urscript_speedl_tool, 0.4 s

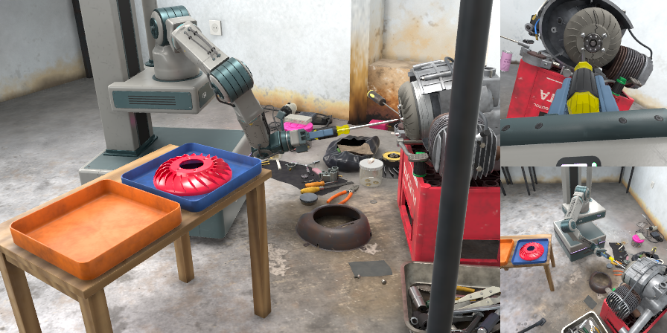R 216 617 1571, 97 -19 -13, -20 -45 -87, 31. Base. Camera 952, -2 42 91, 100 6 0

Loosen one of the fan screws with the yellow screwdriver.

speedl(in_tool([0.001, -0.004, 0.000, 0.01, 0.00, 1.97]), a=5)
rq_move(206)
set_base([0.000, 0.000, 0.000])
